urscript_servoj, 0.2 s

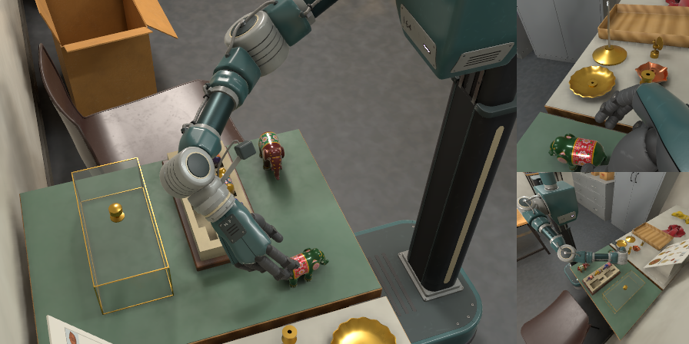R joints 62 -4 -74 52 108 -77 -31, 432 229 93, -63 -1 -78, 0 100 -1, 49, tips 15 14 124, 24 79 126, 7 79 125, -10 40 66, -21 39 59. Torso joints 704. Base. Camera 695 889 1079, -21 -64 -74, -95 31 0
servoj([1.0822, -0.0752, -1.2927, 0.9115, 1.8881, -1.3430, -0.5395])
rq_move(124)
set_thumb([0.015, 0.014, 0.124])
set_index([0.024, 0.079, 0.126])
set_middle([0.007, 0.079, 0.125])
set_ring([-0.010, 0.040, 0.066])
set_little([-0.021, 0.039, 0.059])
set_torso([0.704])
set_base([0.000, 0.000, 0.0000])

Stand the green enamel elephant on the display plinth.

servoj([1.0811, -0.0944, -1.3184, 0.8802, 1.9071, -1.3554, -0.5848])
rq_move(123)
set_thumb([0.015, 0.015, 0.124])
set_middle([0.006, 0.080, 0.125])
set_ring([-0.010, 0.041, 0.065])
set_little([-0.022, 0.039, 0.058])
